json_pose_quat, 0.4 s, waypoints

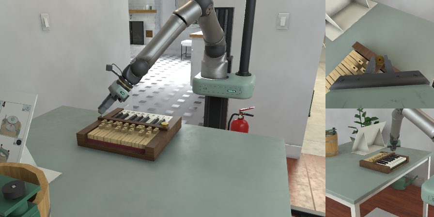R 662 -321 100, 45 -54 -71, -77 -64 0, 24. Base. Camera 1494 266 464, -87 -34 -34, -37 93 0
{"arm": {"position": [0.662, -0.321, 0.100], "rotation": [0.163, 0.838, -0.390, 0.346], "gripper": 0.024}, "base": [0.000, 0.000, 0.000]}

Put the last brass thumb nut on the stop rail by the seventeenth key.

{"arm": {"position": [0.662, -0.321, 0.091], "gripper": 0.013}}
